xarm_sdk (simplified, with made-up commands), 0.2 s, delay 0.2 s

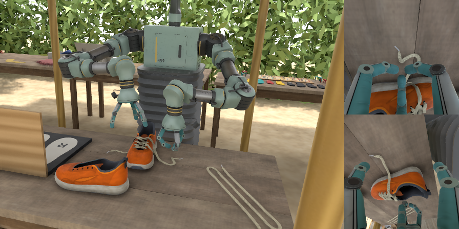R 401 -91 111, 7 14 -99, -58 81 8, 142, tips 0 -82 146, 71 41 147, -71 41 147. L 462 109 41, 0 0 -100, 86 51 0, 15, tips 0 16 133, 13 -8 133, -13 -8 132. Base. Camera 1478 313 535, -93 -19 -32, -22 97 5
right.set_servo_cartesian([401.3, -91.1, 110.9, 175.5, 8.1, -144.9])
right.set_gripper_position(850)
right.move_thumb(0.0, -82.3, 146.1)
right.move_index(71.0, 41.3, 146.8)
right.move_middle(-71.4, 41.0, 146.7)
left.set_servo_cartesian([461.8, 108.9, 41.2, 179.9, 0.2, 120.6])
left.set_gripper_position(89)
left.move_thumb(0.0, 15.5, 132.7)
left.move_index(13.4, -7.6, 132.9)
left.move_middle(-13.4, -7.7, 132.3)
base.move(0.0, 0.0, 0.0)

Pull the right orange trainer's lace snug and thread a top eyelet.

right.set_servo_cartesian([401.5, -91.2, 110.5, 175.5, 8.1, -144.9])
right.move_index(71.6, 40.8, 146.6)
right.move_middle(-71.1, 41.4, 146.8)
left.set_servo_cartesian([457.0, 111.7, 3.8, 180.0, 0.1, 118.9])
left.set_gripper_position(90)
left.move_thumb(0.0, 15.9, 133.0)
left.move_index(13.3, -7.4, 132.9)
left.move_middle(-13.3, -7.6, 132.4)
base.move(-0.2, 0.0, 0.0)
